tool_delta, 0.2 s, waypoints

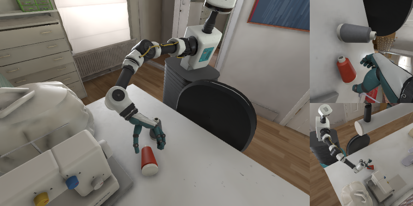R -20 476 300, 12 67 -73, 94 17 30, 73, tips 14 3 125, 21 91 126, 4 91 126, -12 91 122, -27 89 109. Camera 564, 0 65 76, 100 -1 0

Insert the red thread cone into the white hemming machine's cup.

R508500503499503518499t500499500i500500500m500501500r500500500l499503499
